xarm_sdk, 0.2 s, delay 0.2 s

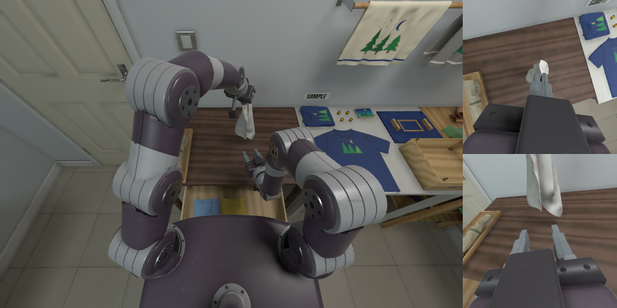R 460 -85 928, 92 25 -31, 26 -97 -1, 45. L 583 -51 1132, 51 -24 -83, -42 -91 0, 2. Base. Head 0 57. Camera 12 -1 1628, 54 0 -84, 0 -100 0
right.set_servo_cartesian([460.3, -85.4, 928.4, -178.9, -71.7, 14.0])
right.set_gripper_position(409)
left.set_servo_cartesian([583.0, -51.3, 1132.4, 179.8, -34.3, -24.5])
left.set_gripper_position(16)
base.move(0.0, 0.0, 0.0)
head.move(0.1, 57.3)

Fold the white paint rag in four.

right.set_servo_cartesian([515.7, -71.3, 927.8, -177.8, -76.8, 12.9])
right.set_gripper_position(382)
left.set_servo_cartesian([583.1, -51.3, 1132.5, 179.8, -34.3, -24.5])
left.set_gripper_position(0)
base.move(-0.1, 0.0, 0.0)
